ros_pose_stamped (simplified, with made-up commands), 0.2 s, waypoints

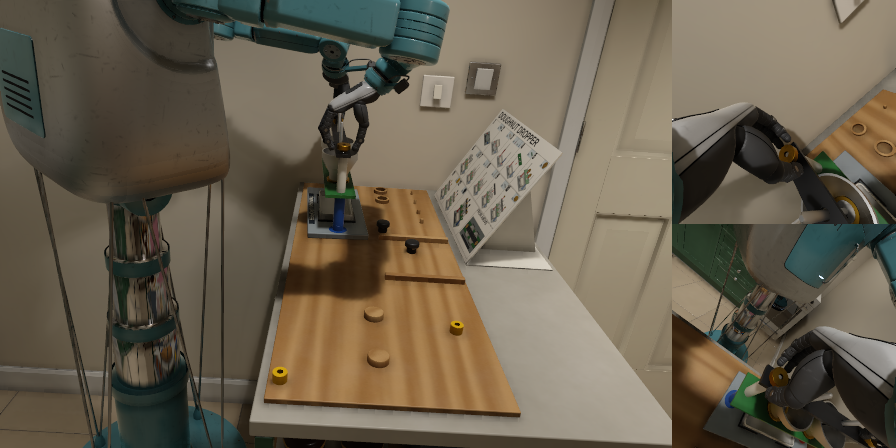R 388 -197 227, 0 1 -100, -63 78 1, 36, tips 15 21 124, 21 72 125, 4 72 125. L 566 -17 227, 0 -1 -100, -76 -66 1, 36, tips 15 -21 125, 21 -72 126, 4 -72 125. Base. Camera -442 -932 532, 68 61 -41, 69 -72 7
right_pose: {position: {x: 0.3883, y: -0.1969, z: 0.2266}, orientation: {x: -0.335, y: 0.942, z: 0.003, w: 0.001}}
right_gripper: {position: 0.0358}
right_thumb: {thumb_x: 0.0151, thumb_y: 0.0212, thumb_z: 0.1243}
right_index: {index_x: 0.0214, index_y: 0.0721, index_z: 0.1250}
right_middle: {middle_x: 0.0041, middle_y: 0.0720, middle_z: 0.1254}
left_pose: {position: {x: 0.5658, y: -0.0174, z: 0.2274}, orientation: {x: 0.910, y: -0.415, z: 0.002, w: 0.004}}
left_gripper: {position: 0.0359}
left_thumb: {thumb_x: 0.0154, thumb_y: -0.0213, thumb_z: 0.1247}
left_index: {index_x: 0.0211, index_y: -0.0723, index_z: 0.1257}
left_middle: {middle_x: 0.0038, middle_y: -0.0720, middle_z: 0.1250}
base: {forward: 0.0000, left: 0.0000, turn_left: 0.000}

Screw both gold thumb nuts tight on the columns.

right_pose: {position: {x: 0.3878, y: -0.1976, z: 0.2266}, orientation: {x: -0.444, y: 0.896, z: 0.000, w: 0.003}}
right_gripper: {position: 0.0360}
right_thumb: {thumb_x: 0.0151, thumb_y: 0.0214, thumb_z: 0.1243}
right_index: {index_x: 0.0214, index_y: 0.0721, index_z: 0.1249}
right_middle: {middle_x: 0.0041, middle_y: 0.0721, middle_z: 0.1253}
left_pose: {position: {x: 0.5641, y: -0.0160, z: 0.2264}, orientation: {x: 0.948, y: -0.318, z: -0.002, w: 0.003}}
left_gripper: {position: 0.0362}
left_thumb: {thumb_x: 0.0154, thumb_y: -0.0214, thumb_z: 0.1247}
left_index: {index_x: 0.0210, index_y: -0.0715, index_z: 0.1257}
left_middle: {middle_x: 0.0038, middle_y: -0.0721, middle_z: 0.1250}
base: {forward: 0.0000, left: -0.0001, turn_left: 0.000}
